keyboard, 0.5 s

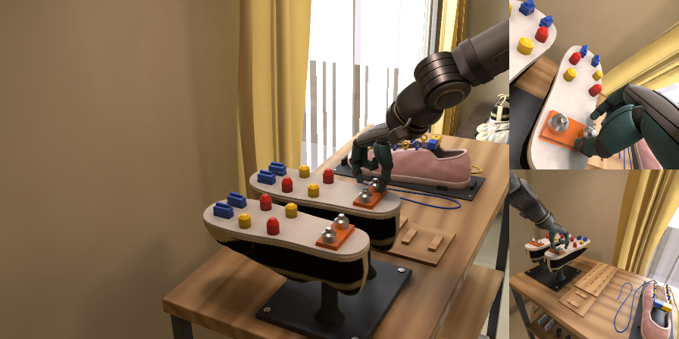R 163 432 864, -3 100 -1, -62 -1 78, 20, tips 12 17 105, 12 63 105, 6 37 62. Base. Camera 612, -2 42 91, 100 6 0

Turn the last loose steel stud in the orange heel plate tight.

> d3 r8 s1 x1
